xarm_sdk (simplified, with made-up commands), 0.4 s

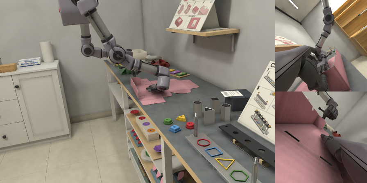R 418 -65 756, 1 34 -94, 1 94 34, 29, tips 56 104 74, 30 143 97, 5 153 102, -20 144 98, -44 121 88. L 339 90 875, 13 -66 -74, -14 73 -67, 27, tips 16 -17 108, 23 -75 110, 5 -44 74, -11 -40 66, -27 -38 59. Base. Camera 49 -1466 1318, 17 93 -33, 98 -21 -8
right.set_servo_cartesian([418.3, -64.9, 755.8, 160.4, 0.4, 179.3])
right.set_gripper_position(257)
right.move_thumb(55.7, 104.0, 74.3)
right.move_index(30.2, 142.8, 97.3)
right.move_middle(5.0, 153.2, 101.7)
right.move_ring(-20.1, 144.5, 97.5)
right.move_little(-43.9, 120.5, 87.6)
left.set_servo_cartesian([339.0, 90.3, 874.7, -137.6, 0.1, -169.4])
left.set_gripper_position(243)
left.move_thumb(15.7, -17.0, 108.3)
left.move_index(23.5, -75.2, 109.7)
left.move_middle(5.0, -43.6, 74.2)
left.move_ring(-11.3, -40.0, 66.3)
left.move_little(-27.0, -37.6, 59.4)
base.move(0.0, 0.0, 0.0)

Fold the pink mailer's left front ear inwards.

right.set_servo_cartesian([412.8, -67.8, 748.2, 162.9, 0.0, 179.7])
right.set_gripper_position(127)
right.move_thumb(55.9, 104.3, 74.5)
right.move_index(29.3, 139.0, 101.5)
right.move_middle(5.0, 141.2, 113.7)
right.move_ring(-20.2, 143.1, 99.2)
right.move_little(-43.8, 122.1, 85.0)
left.set_servo_cartesian([313.8, 45.2, 873.8, -137.9, 0.1, -176.1])
left.set_gripper_position(237)
left.move_thumb(15.2, -18.3, 108.1)
left.move_index(23.3, -75.1, 109.8)
left.move_middle(5.0, -43.5, 73.6)
left.move_ring(-11.2, -40.0, 65.5)
left.move_little(-27.0, -37.6, 58.9)
base.move(0.0, -0.1, 0.0)
